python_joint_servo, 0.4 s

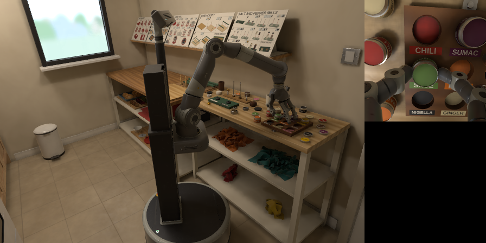R joints -34 25 -33 97 -2 68 36, 618 82 47, 8 2 -100, 51 -86 3, 37, tips 0 -31 175, 30 95 176, 0 29 178, -30 95 176. Torso joints 566. Base. Camera 3 -1243 675, 2 91 -42, 100 -5 -8
arm.servo_j([-0.602, 0.429, -0.584, 1.698, -0.043, 1.195, 0.627])
arm.gripper.move(0.037)
arm.move_thumb(0.000, -0.031, 0.175)
arm.move_index(0.030, 0.095, 0.176)
arm.move_middle(0.000, 0.029, 0.178)
arm.move_ring(-0.030, 0.095, 0.176)
torso.move(0.566)
base.move(0.000, 0.000, 0.000)

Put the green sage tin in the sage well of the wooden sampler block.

arm.servo_j([-0.600, 0.391, -0.580, 1.763, 0.010, 1.095, 0.633])
arm.gripper.move(0.022)
arm.move_thumb(0.000, -0.012, 0.169)
arm.move_middle(0.000, -0.001, 0.166)
